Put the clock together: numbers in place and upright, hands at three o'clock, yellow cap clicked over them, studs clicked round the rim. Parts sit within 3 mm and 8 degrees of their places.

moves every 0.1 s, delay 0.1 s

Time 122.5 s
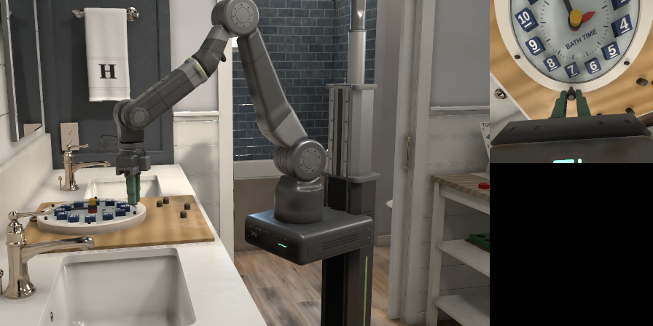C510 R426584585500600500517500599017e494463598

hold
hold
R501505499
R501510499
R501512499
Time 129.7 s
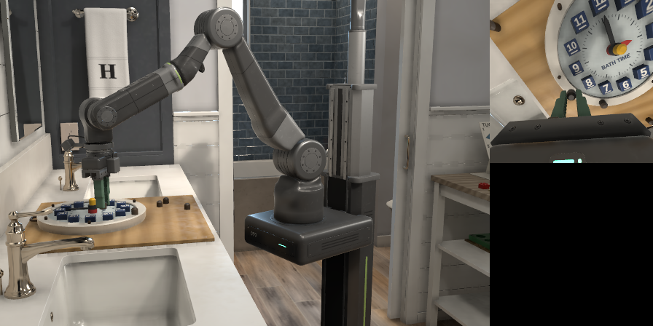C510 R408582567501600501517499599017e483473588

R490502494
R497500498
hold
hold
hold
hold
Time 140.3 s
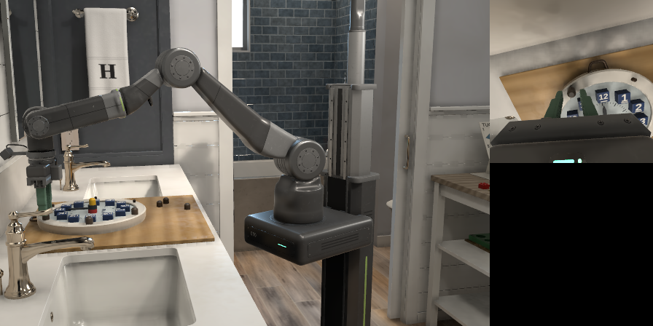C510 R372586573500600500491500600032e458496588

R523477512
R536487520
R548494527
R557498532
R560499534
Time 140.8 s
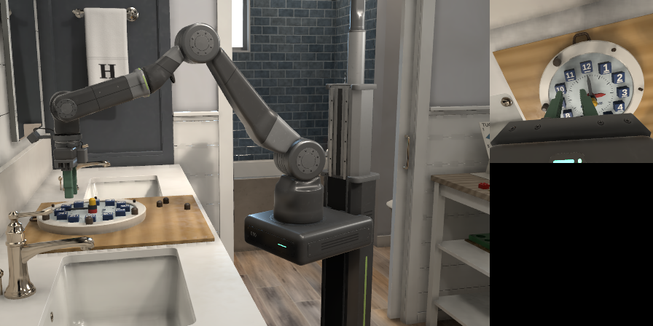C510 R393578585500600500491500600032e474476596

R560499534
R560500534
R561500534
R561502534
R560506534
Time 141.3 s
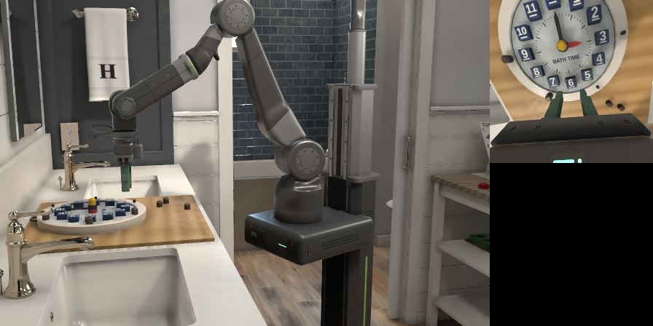C510 R425579603499600500491500600032e497461607

R560512533
R559517533
R551520529
R541519523
R527514515
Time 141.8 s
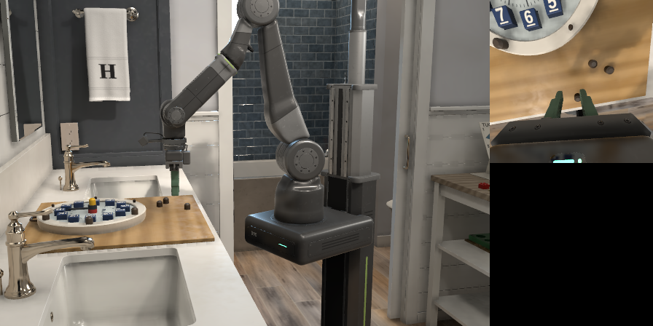C510 R452587618500600500491500600032e509456613

R515509508
R506504503
hold
hold
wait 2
R499501499
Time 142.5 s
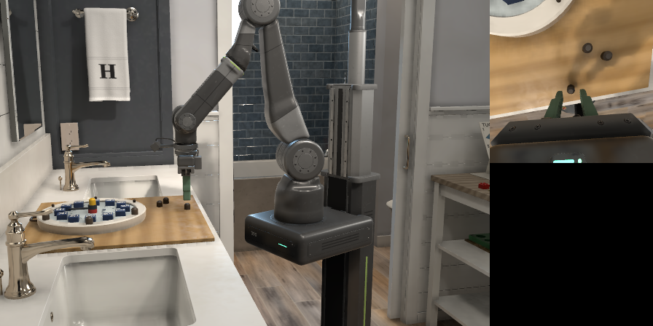C510 R457590621500600500491500600032e510456614

hold
hold
hold
R502506500
R503512500
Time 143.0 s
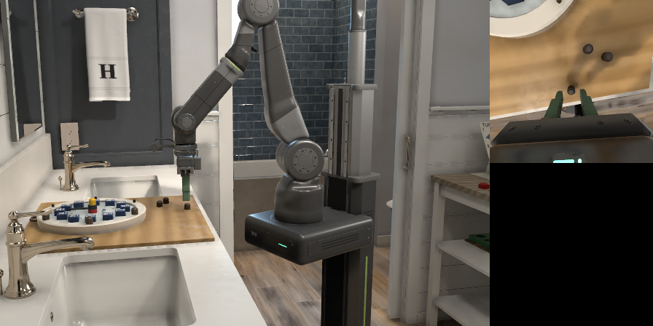C510 R457591621500600500491500600032e509456614

R502514499
R501512499500500500467
R500508500
R501504500
hold
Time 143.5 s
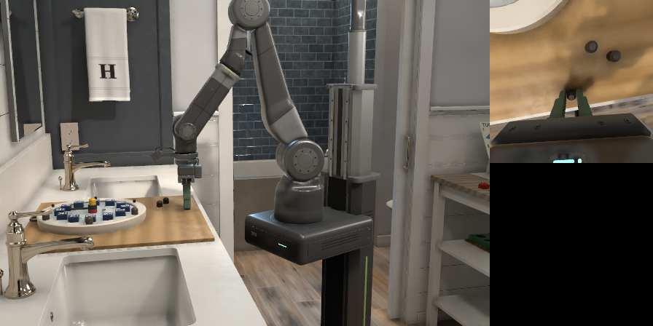C510 R457597621500600500491500600017e503458613

hold
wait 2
R501494500
R499486500
R491475499
R481469497
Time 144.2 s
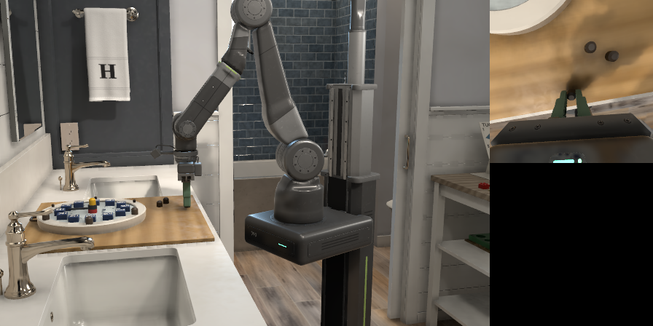C510 R457593621500600500491500600016e508456614

R467475495
R455486494
R446495493
R444499493
R451500494
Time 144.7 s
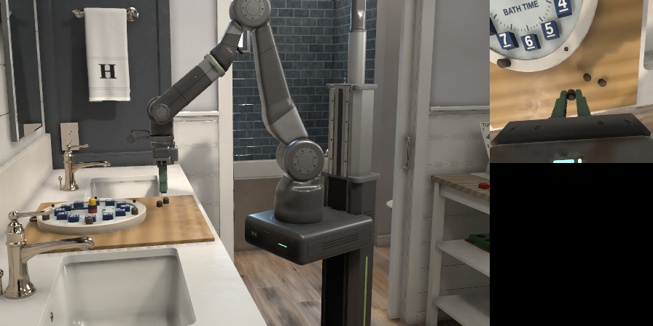C510 R434584618501600500491500600016e497460612

R462500495
R477499496
R489499498
R497499499
hold
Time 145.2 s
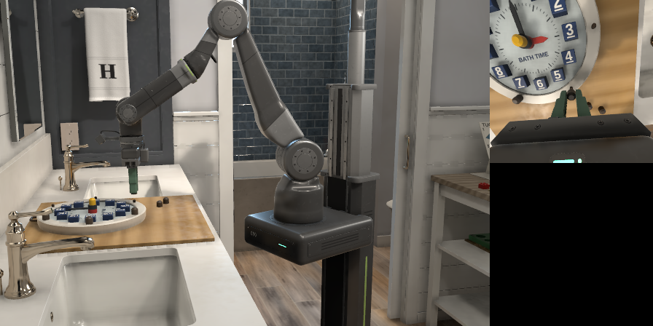C510 R419584617500600500491500600016e489464611

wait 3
R502499500
hold
R502499500
hold
hold
R501504500
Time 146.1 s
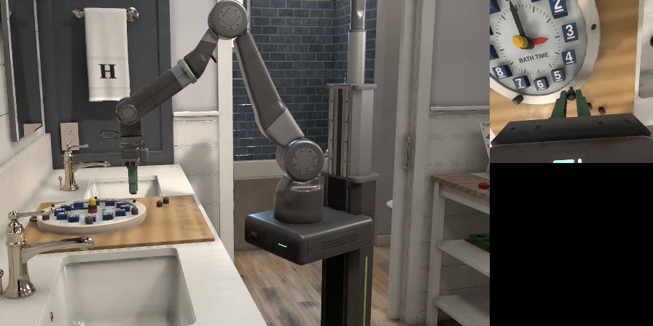C510 R419584617500600500491500600016e489464611

R501510500
R502512500
R502510500
R501507500
R501505500
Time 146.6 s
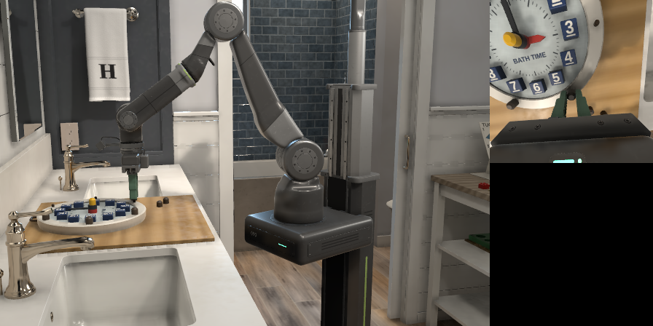C510 R420589617500600500491500600016e486466611

hold
hold
R501500500
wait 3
R501504500
R501508500
R501510500
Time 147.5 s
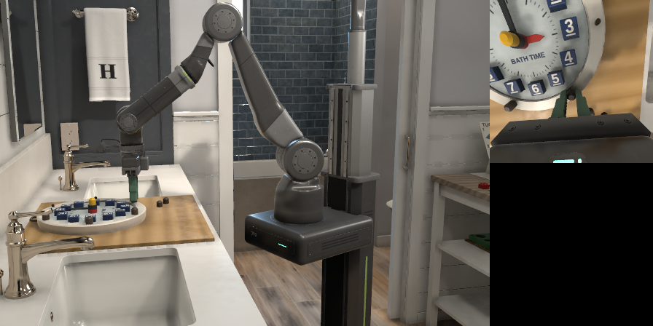C510 R420590617500600500491500600016e485466611

R501511500
hold
R501511500
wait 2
R501506500
R501501500500500499510
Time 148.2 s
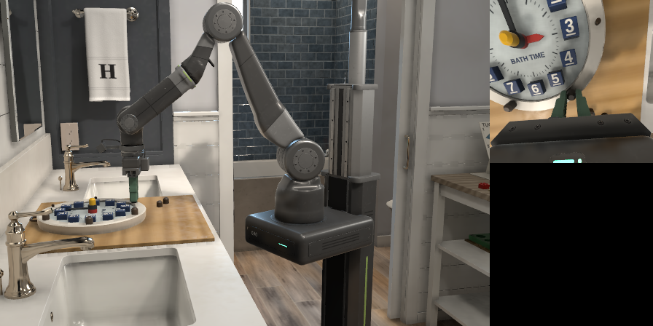C510 R420590617500600500491500600016e485466611

R501500500500500500507
hold
hold
R501498500500500500504
R501492500
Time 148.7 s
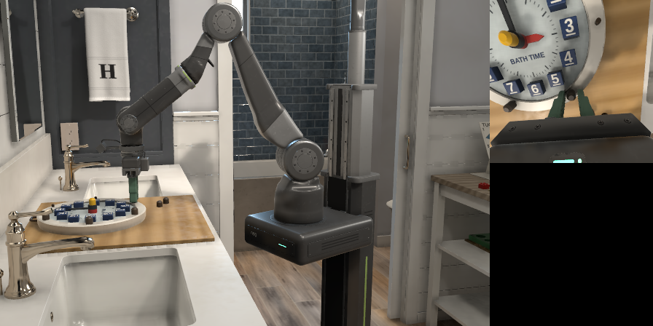C510 R420590617500600500491500600023e485466611

R502487500
R503485501
R506486503
R514492510
R524500518
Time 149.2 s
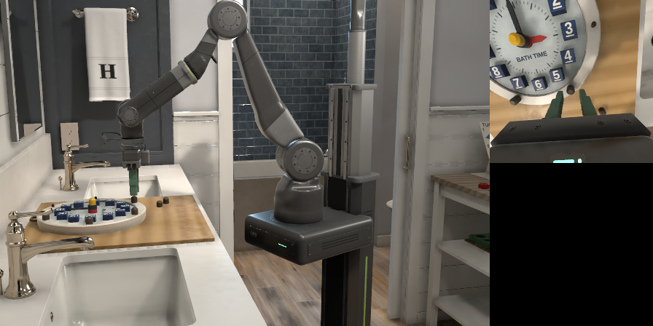C510 R421584618500600500491500600030e491463612

R531508524
R533513524
R524513518
R514510509
R506505503
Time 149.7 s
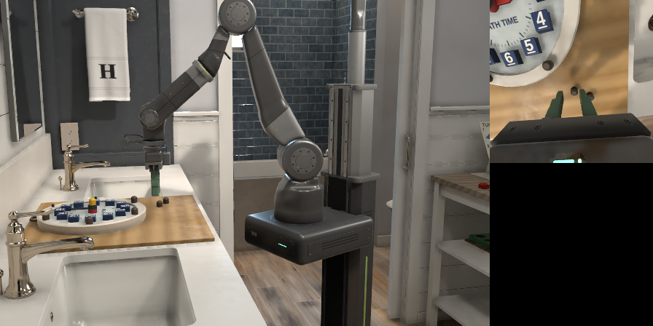C510 R434589628500600499491500600030e495461616

hold
hold
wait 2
R500500500
hold
R500500500
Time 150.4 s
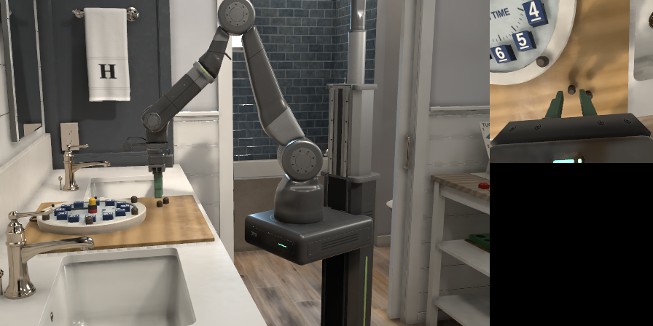C510 R435590629500600500491500600030e495461616

hold
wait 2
R502506499
R503512499
R503514500
R502512500500500500469
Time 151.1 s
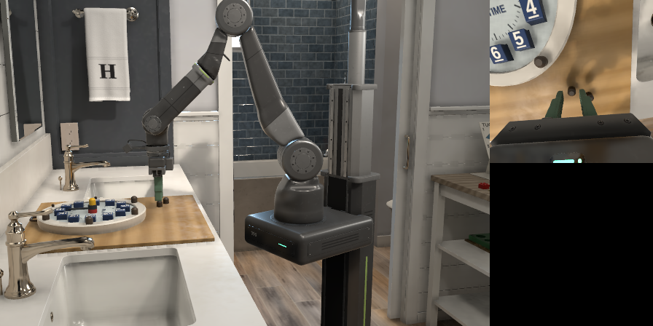C510 R436594629500600500491500600030e491463616

R502508500
R501504500
hold
hold
R501500500
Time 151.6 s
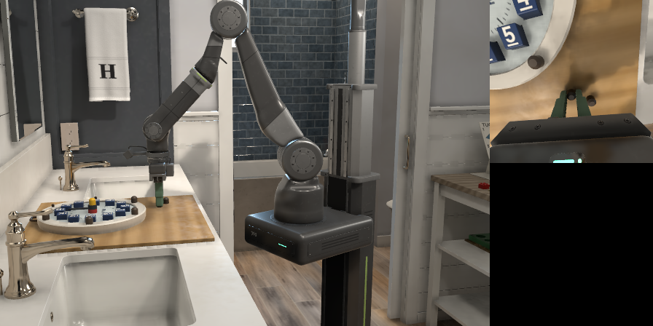C510 R436597629500600500491500600017e489464616

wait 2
R500493500
R498485500
R489475499
R476470498
R459475497
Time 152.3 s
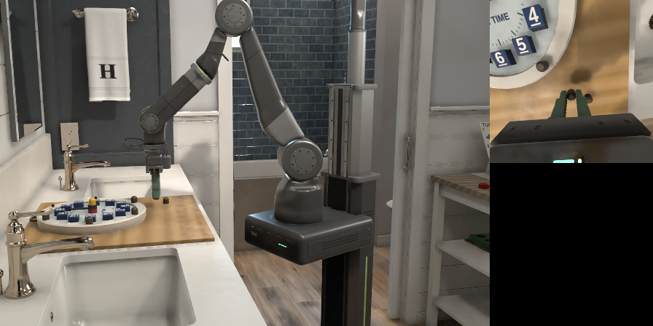C510 R432589629500600500491500600017e493462616

R444486496
R435495495
R434499495
R442499496
R453499497
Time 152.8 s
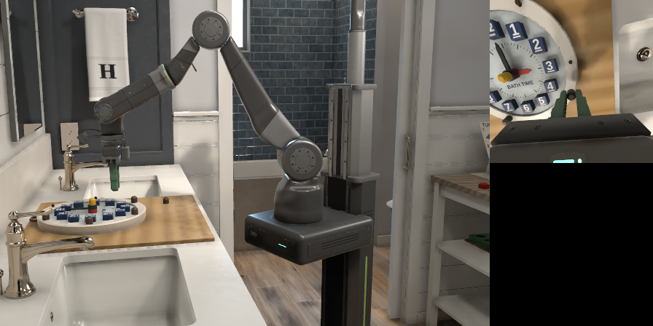C510 R398584627501600500491500600017e474474615

R470499498
R485499499
R495499500
hold
hold
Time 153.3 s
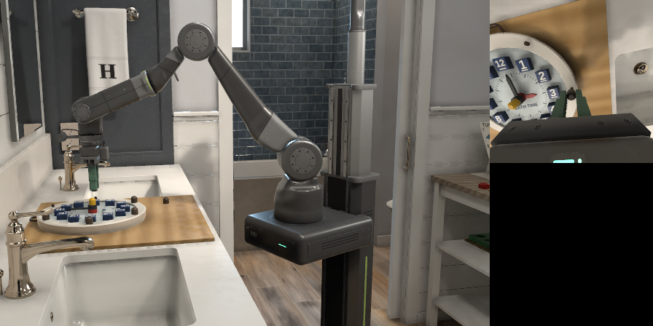C510 R389584626500600500491500600017e468478615

hold
hold
hold
R502498500
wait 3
R502505500
R503510500
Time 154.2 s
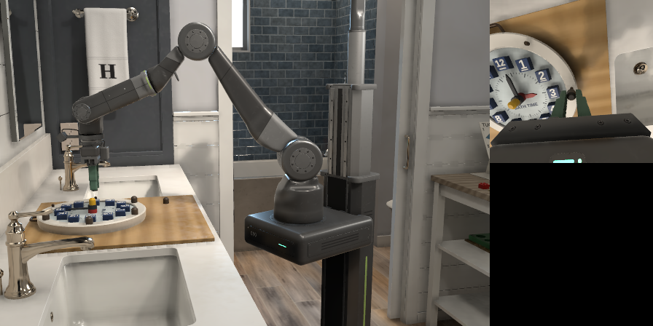C510 R389584626500600500491500600017e468479615

R503512500
R502510500
R501507500
R501504500
R501502499
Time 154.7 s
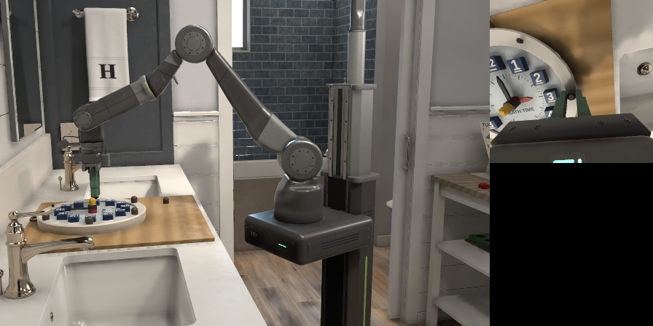C510 R389590626500600500491500600017e466480615

hold
hold
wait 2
R502504500
R502508500
R502510500
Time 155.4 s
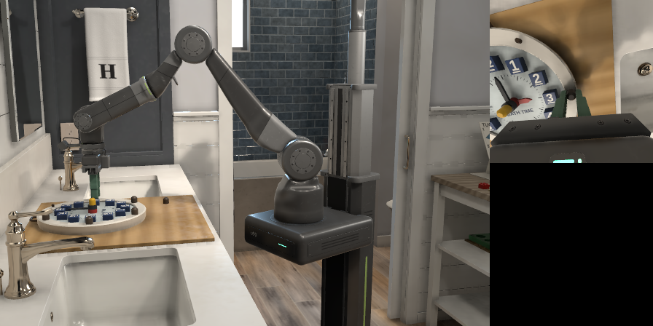C510 R389590626500600500491500600017e466480615

R501511499
hold
hold
R501506499
R501501499500500500510
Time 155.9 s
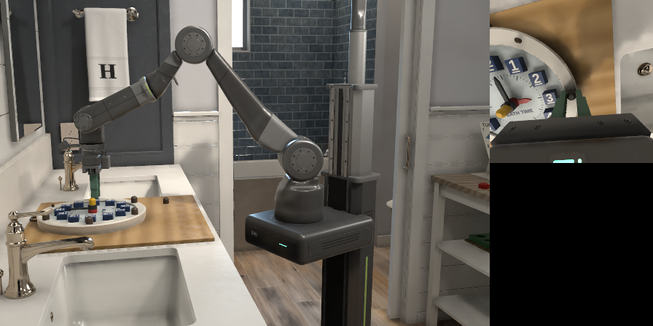C510 R389590627500600500491500600017e465481615

R501500499500500500507
hold
hold
hold
R502499500
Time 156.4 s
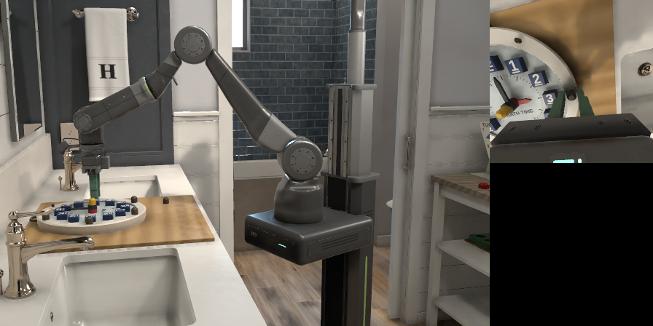C510 R389591626500600500491500600024e466481615

R502497500500500500509
R502492500
R502486500
R505482501
R511481503
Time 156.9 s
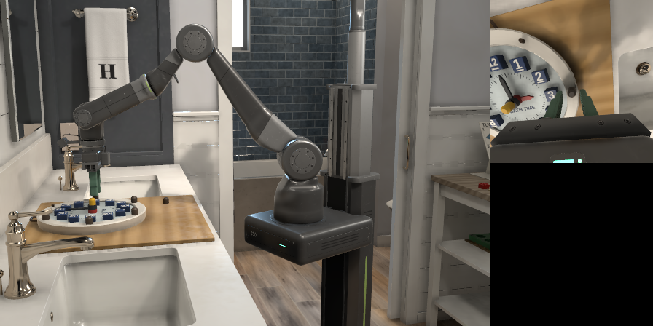C510 R389587626500600500491500600033e467479615

R524487506
R538495509
R551499512
R561500515
R565501516
